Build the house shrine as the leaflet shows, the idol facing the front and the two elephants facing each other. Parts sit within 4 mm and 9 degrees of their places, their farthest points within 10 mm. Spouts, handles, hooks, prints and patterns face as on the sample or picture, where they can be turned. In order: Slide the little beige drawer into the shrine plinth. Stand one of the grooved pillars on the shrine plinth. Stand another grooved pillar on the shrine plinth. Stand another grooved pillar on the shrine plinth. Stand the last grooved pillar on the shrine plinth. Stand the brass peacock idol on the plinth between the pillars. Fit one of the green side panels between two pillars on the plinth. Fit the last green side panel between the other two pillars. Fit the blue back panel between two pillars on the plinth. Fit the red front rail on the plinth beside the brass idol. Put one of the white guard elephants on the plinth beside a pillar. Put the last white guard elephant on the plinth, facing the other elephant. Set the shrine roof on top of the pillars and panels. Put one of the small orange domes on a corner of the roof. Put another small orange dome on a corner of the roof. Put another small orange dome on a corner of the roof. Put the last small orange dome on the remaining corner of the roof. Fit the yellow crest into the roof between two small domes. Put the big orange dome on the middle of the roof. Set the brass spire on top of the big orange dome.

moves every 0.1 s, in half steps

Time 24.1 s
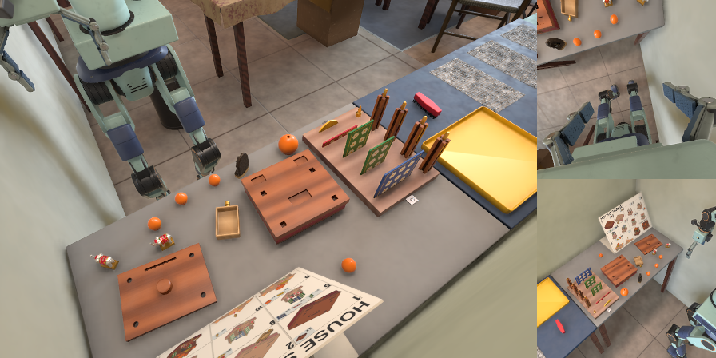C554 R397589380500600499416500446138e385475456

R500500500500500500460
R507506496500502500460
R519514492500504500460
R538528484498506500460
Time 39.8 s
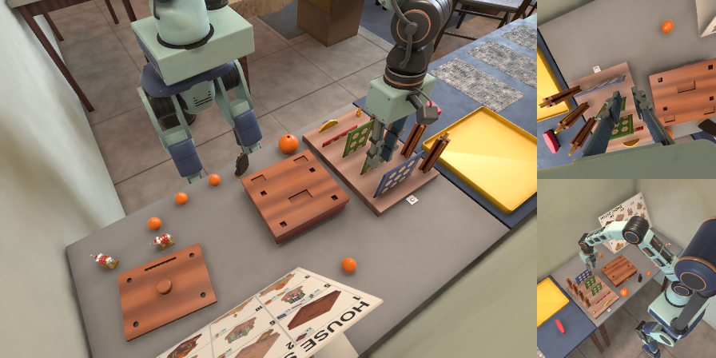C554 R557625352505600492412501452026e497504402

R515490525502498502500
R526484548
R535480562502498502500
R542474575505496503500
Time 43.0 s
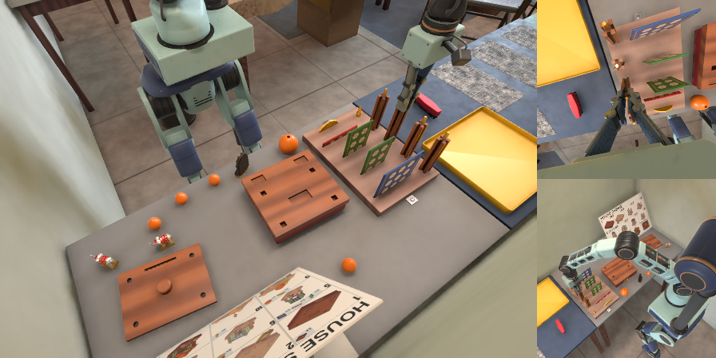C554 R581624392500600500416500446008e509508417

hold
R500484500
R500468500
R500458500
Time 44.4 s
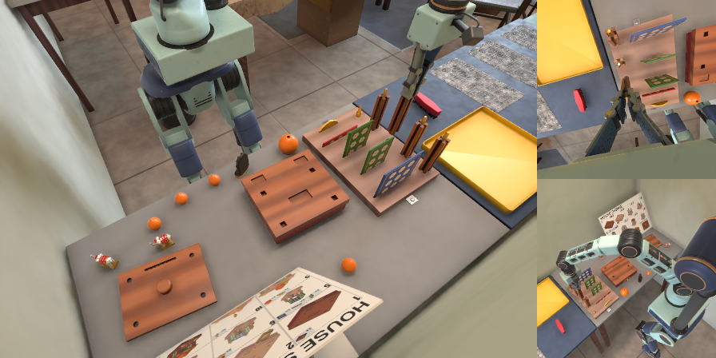C554 R580614392500600500416500446008e505504418

B494495500
hold
hold
hold
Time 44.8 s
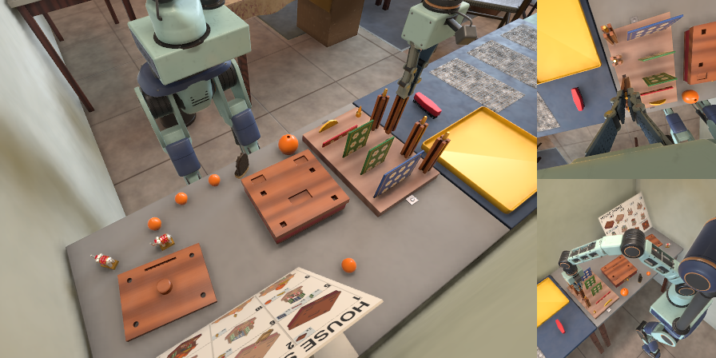C554 R578614393501600500416500446008e503504419

hold
hold
R500484498
R497464496
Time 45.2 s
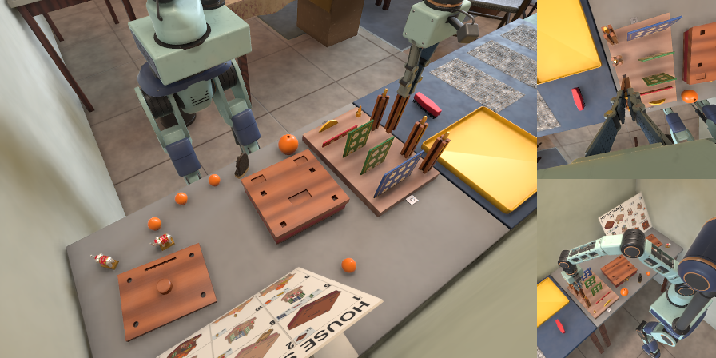C554 R578611393500600500416500446008e503504419

R489442488
R479430476
R462436453500502500500
R446450436500504500500
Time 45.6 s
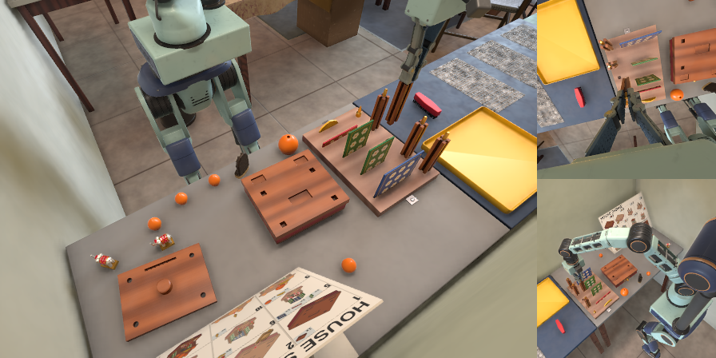C554 R574599387501600499416500446008e497498418

R435468423
R434482420500502502500
R434490420500504502500
R432490418
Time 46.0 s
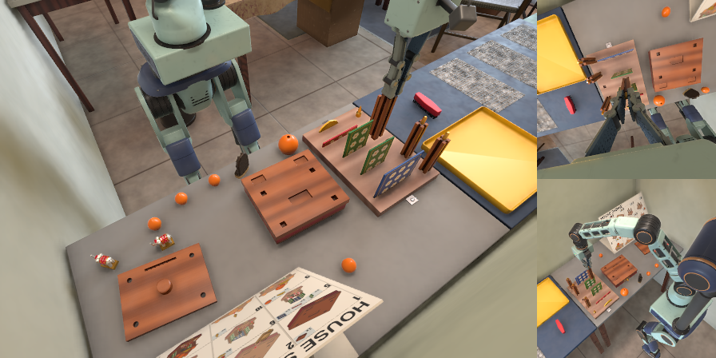C554 R559594371500600500414500449008e488494413

R432488418500504500500
R434490420
R435496421498504500500
R435502423
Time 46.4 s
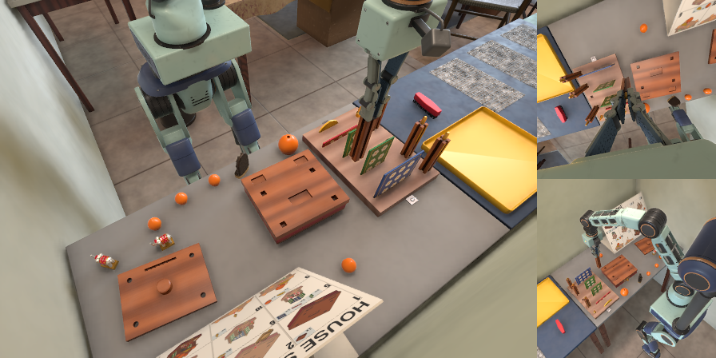C554 R542593351501600500413500451008e482492408

R446516436500502500500
R459536449
R477556470
R489568488
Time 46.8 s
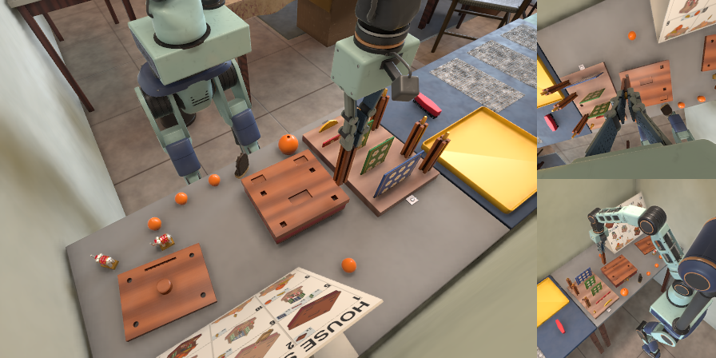C554 R535602342501600500412501452008e480494401

R497562496
R500548500
R500530500
R500520502
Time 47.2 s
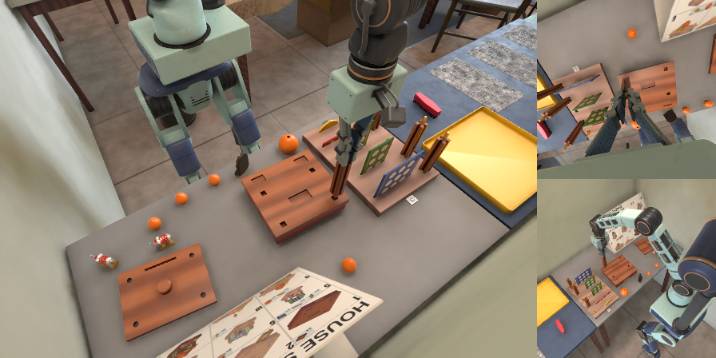C554 R534611341501600500412500452008e483498399

R500508500
hold
R500500500
hold
R500500500500502500500
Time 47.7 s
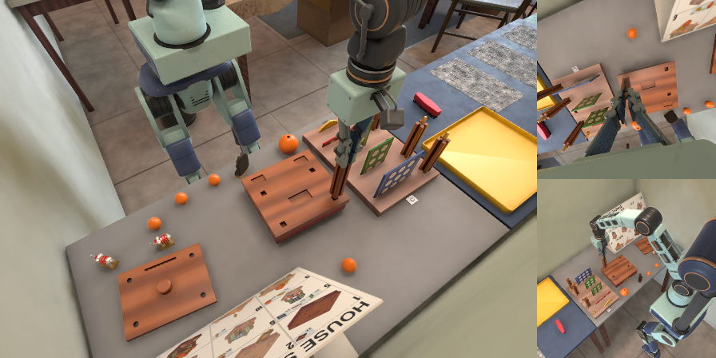C554 R534612342501600500412501452008e483498398

R500504500
R500508502
R500512502
R500512502
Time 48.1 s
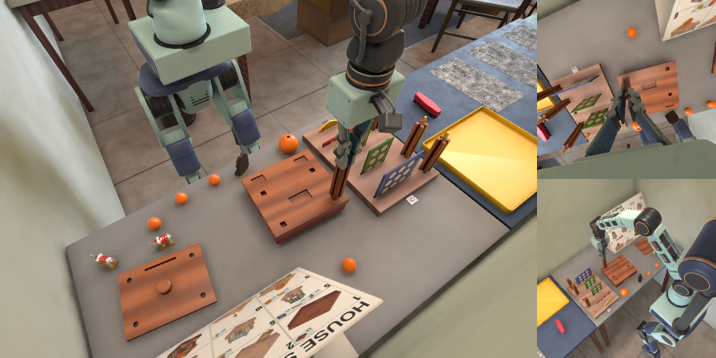C554 R534614342501600500412500453008e484498398

R500510500
R500512500
R500514500
R500516500
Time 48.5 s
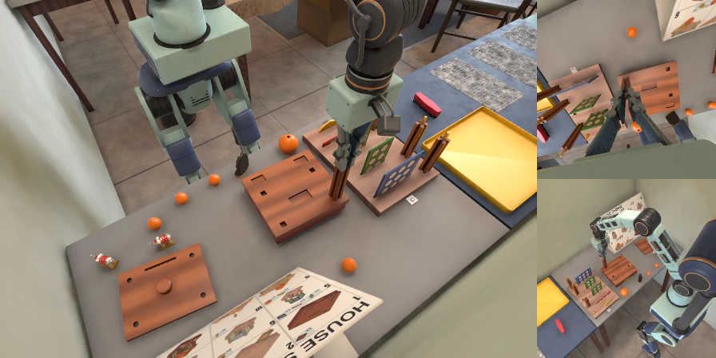C554 R534615342501600500412500453008e484499398

R500516500
R500518500
R498520502
R498518502
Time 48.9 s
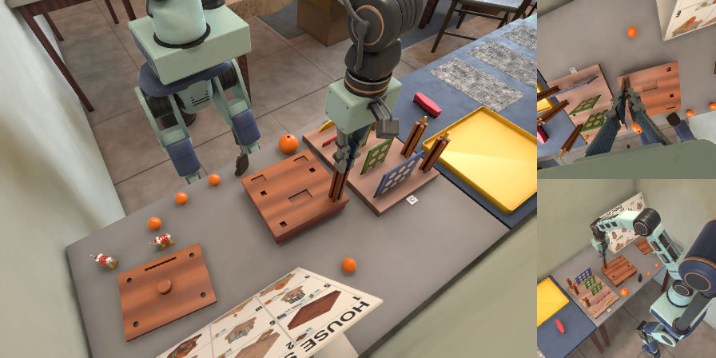C554 R535617342501600499412501453008e484500397

R500500500
hold
hold
hold
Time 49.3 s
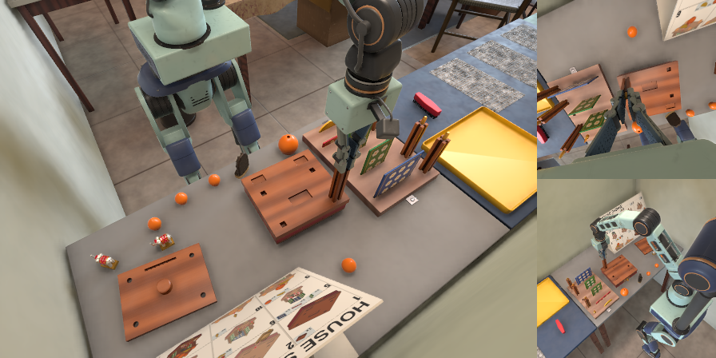C554 R535617342501600500412501453008e484500397

hold
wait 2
R498500500500500500512
hold
R500500500
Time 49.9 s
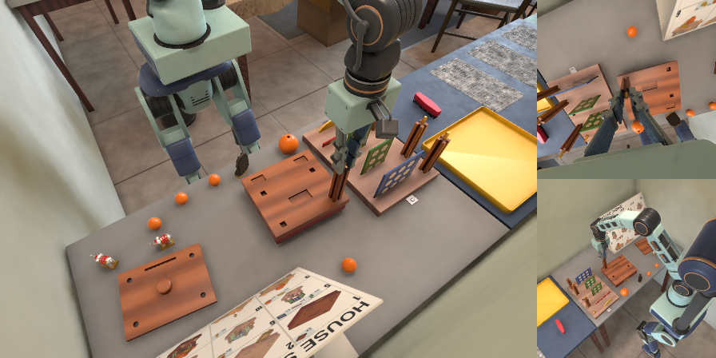C554 R534617342501600500412501452020e484499397

hold
hold
hold
R500482500
R500466500
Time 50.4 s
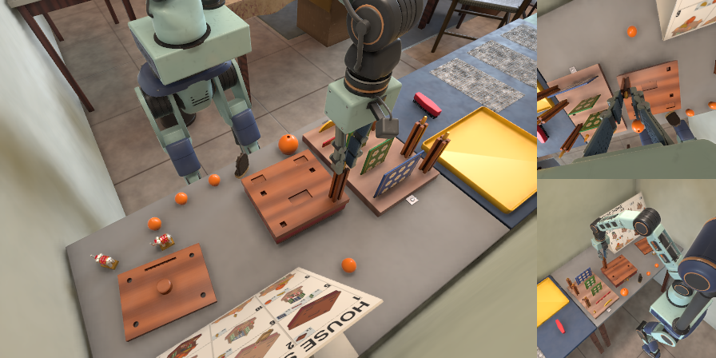C554 R534615342501600500412501453020e484499398

R500462500
R502466502
R516472509
R531476520
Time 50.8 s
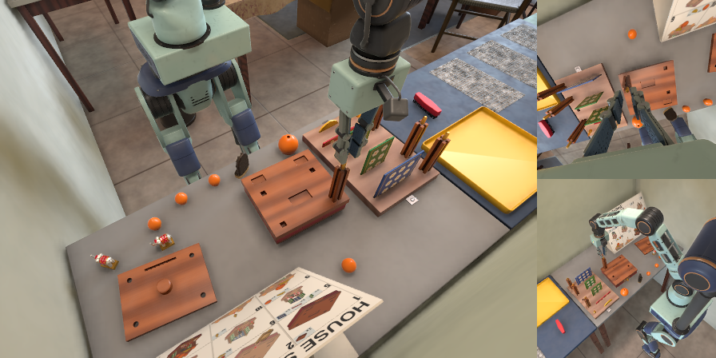C554 R536608342501600499412501453020e482496400

R553492538500498502500
R572504551500496500500
R584512560500496500500
R588510562500496500500
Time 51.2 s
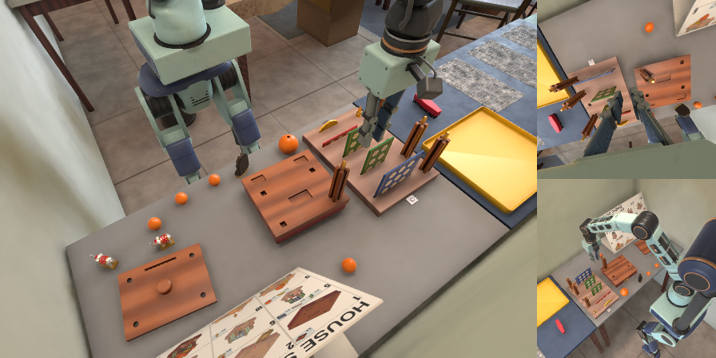C554 R547607351501600500413500451020e489499403

R591510563
R591510563500496500500
R591510563
R589512563500496498500
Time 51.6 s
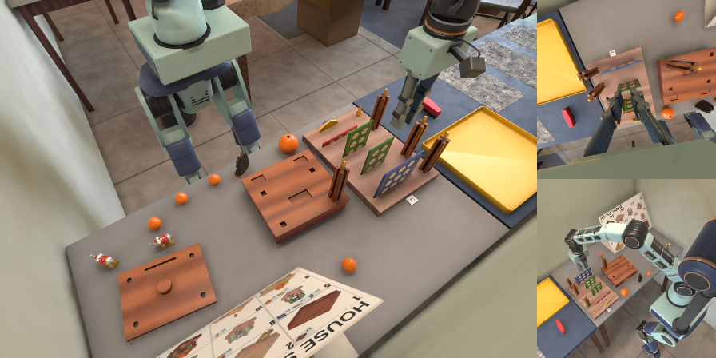C554 R570609366500600500414500449020e500506407

R583510558
R576510554500496500500
R559512541
R541516528
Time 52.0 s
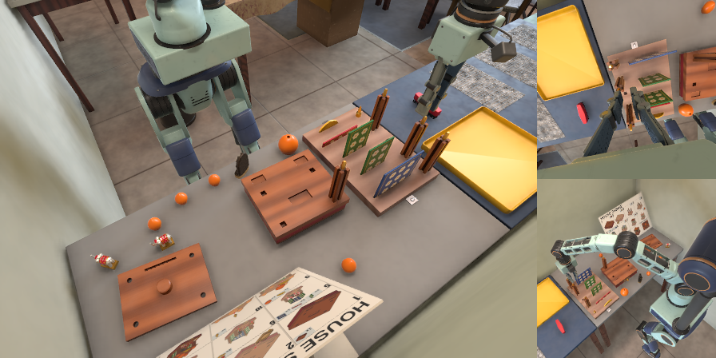C554 R586612377499600500415499447020e510515411

R521514514
R507514507
R502510502
R500504500
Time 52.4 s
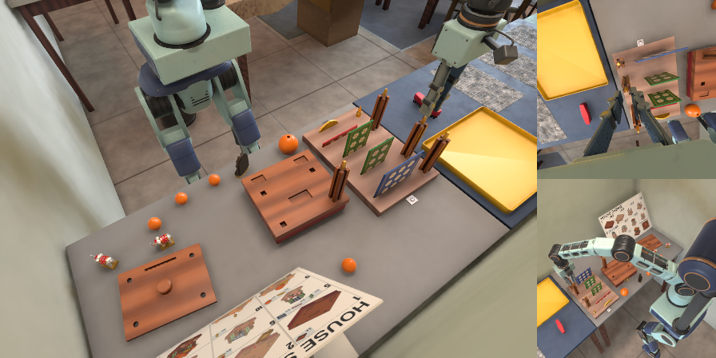C554 R589615379500600500415500447020e512518412

hold
hold
R500514498502498498500
R500530498
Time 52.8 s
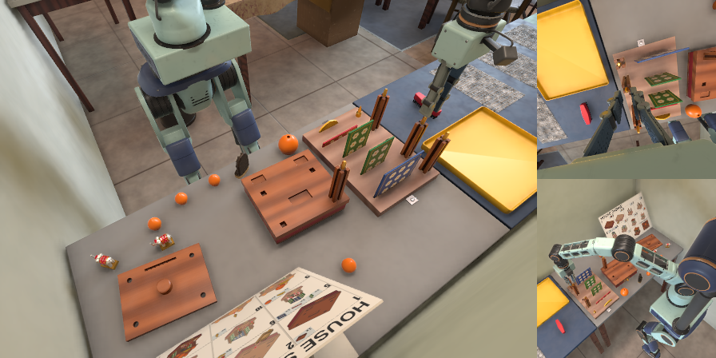C554 R589616379501600500416501446020e512518412

R498536500
R500532502
R500524502
R500516500
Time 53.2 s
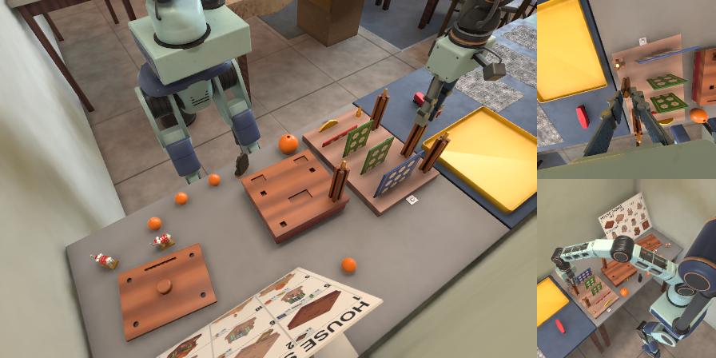C554 R589623379501600500416501446020e513520411

hold
hold
R500500500500500500481
hold
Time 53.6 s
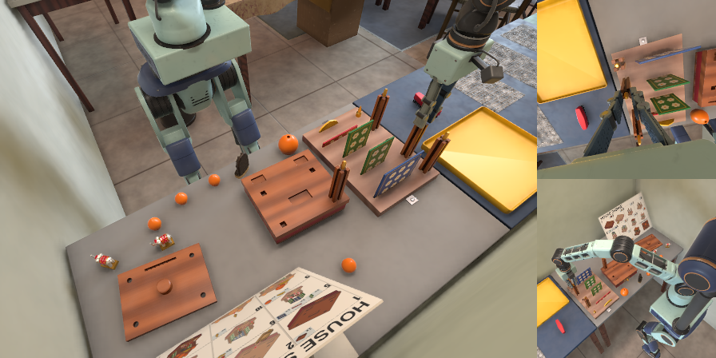C554 R589624379501600500416501446017e513520411

hold
hold
hold
hold
